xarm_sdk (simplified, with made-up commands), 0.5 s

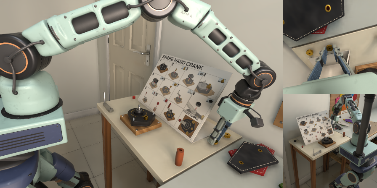R 602 -202 26, -2 25 -97, -100 -9 0, 24. Base. Camera 88 -520 416, 45 80 -39, 88 -47 5
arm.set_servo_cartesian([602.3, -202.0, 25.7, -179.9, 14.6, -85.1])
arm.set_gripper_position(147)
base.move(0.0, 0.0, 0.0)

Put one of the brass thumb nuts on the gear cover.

arm.set_servo_cartesian([570.0, -198.0, 90.3, -179.8, 14.5, -85.1])
arm.set_gripper_position(1)
base.move(-0.2, 0.0, 0.0)
